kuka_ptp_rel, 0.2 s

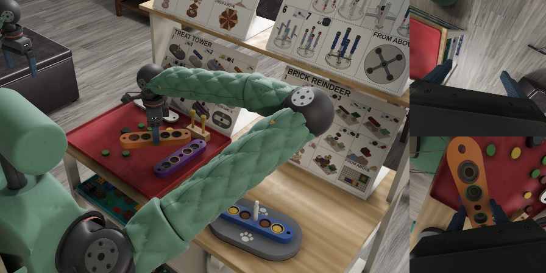R joints 122 31 -104 124 -66 77 -42, 551 1 130, 0 1 -100, 77 64 1, 54. L joints 122 87 -92 119 107 -115 36, 517 551 227, 0 0 -100, 0 100 0, 110. Torso joints 454. Camera -339 -710 989, 68 40 -61, 52 -86 1

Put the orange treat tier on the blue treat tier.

R: PTP_REL {A1 1.63, A2 5.48, A3 -1.05, A4 3.01, A5 0.64, A6 1.21, A7 1.71}
R: GRIP(39.8)
L: PTP_REL {A1 -0.02, A2 0.01, A3 -0.02, A4 -0.03, A5 -0.02, A6 0.02, A7 -0.05}
